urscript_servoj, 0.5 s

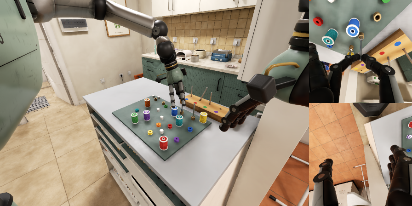R joints 122 40 -119 123 -71 16 80, 446 -190 244, 0 0 -100, 0 100 0, 126, tips 0 -75 145, 23 74 147, 0 74 147, -23 74 147. L joints 94 52 -114 100 -48 -2 2, 588 238 111, 25 -25 -94, 71 70 0, 1, tips 0 11 145, 23 -96 135, 0 -8 146, -23 -92 138. Torso joints 864. Base. Camera 211 -253 422, 36 79 -49, 90 -44 -5
servoj([2.1215, 0.6972, -2.0743, 2.1510, -1.2341, 0.2734, 1.3948]) # right
rq_move(0) # right
set_thumb([0.000, -0.075, 0.145]) # right
set_index([0.023, 0.074, 0.147]) # right
set_middle([0.000, 0.074, 0.147]) # right
set_ring([-0.023, 0.074, 0.147]) # right
servoj([1.6486, 0.9010, -1.9953, 1.7434, -0.8400, -0.0278, 0.0334]) # left
rq_move(253) # left
set_thumb([0.000, 0.011, 0.145]) # left
set_index([0.023, -0.096, 0.135]) # left
set_middle([0.000, -0.008, 0.146]) # left
set_ring([-0.023, -0.092, 0.138]) # left
set_torso([0.864])
set_base([0.000, 0.000, 0.0000])

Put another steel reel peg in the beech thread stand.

servoj([2.1207, 0.6967, -2.0747, 2.1499, -1.2337, 0.2729, 1.3942]) # right
servoj([1.6777, 0.6850, -1.9720, 1.4622, -0.8778, 0.1391, 0.0440]) # left
rq_move(255) # left
set_thumb([0.000, 0.002, 0.141]) # left
set_index([0.023, -0.086, 0.141]) # left
set_middle([0.000, 0.005, 0.140]) # left
set_ring([-0.023, -0.087, 0.141]) # left
set_base([0.000, 0.000, -0.0002])
